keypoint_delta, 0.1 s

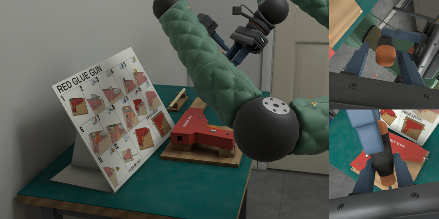R 172 358 1280, -65 70 -28, -40 0 92, 31. L 141 326 1265, 64 71 29, 66 -70 28, 50. Base. Camera 594, -1 36 93, 100 3 0

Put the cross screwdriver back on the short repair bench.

R500500500495500511505500489 L478474489499501500499501500 B500500500
